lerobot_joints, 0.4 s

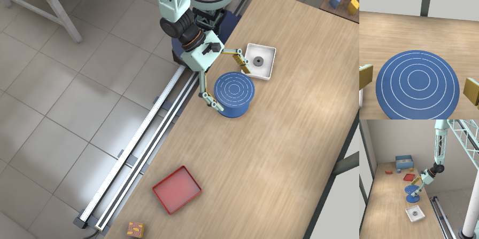R joints -19 47 132 114 47 1, 585 425 109, 8 73 -67, 99 -11 0, 176. Torso joints 165. Camera 1079 569 1139, -27 -24 -93, -51 86 -8
{"j1.pos": -18.5, "j2.pos": 46.6, "j3.pos": 132.5, "j4.pos": 114.3, "j5.pos": 47.2, "j6.pos": 1.2, "grip.pos": 100, "t1.pos": 165.0}

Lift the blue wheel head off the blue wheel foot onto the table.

{"j1.pos": -18.8, "j2.pos": 47.0, "j3.pos": 132.4, "j4.pos": 115.1, "j5.pos": 47.4, "j6.pos": 0.6, "grip.pos": 78, "t1.pos": 165.0}
